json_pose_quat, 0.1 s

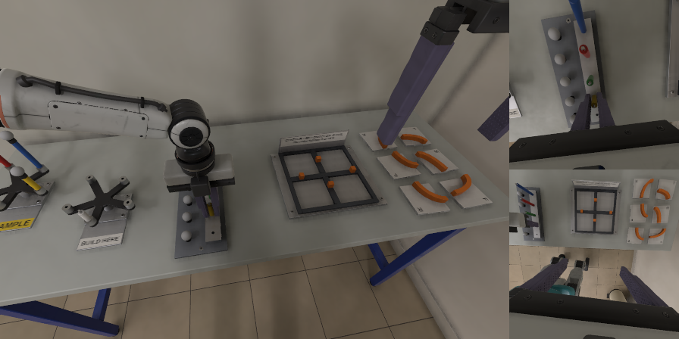R 360 -254 334, 0 0 -100, 0 -100 0, 128. L 441 85 37, 0 0 -100, 10 -99 0, 15. Base. Camera 148 -5 515, 66 -4 -75, -6 -100 0
{"right": {"position": [0.360, -0.254, 0.334], "rotation": [0.000, -1.000, 0.001, 0.000], "gripper": 0.128}, "left": {"position": [0.441, 0.085, 0.037], "rotation": [0.001, -0.999, -0.051, 0.002], "gripper": 0.015}, "base": [0.000, 0.000, 0.000]}

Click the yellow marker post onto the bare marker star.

{"left": {"gripper": 0.000}}
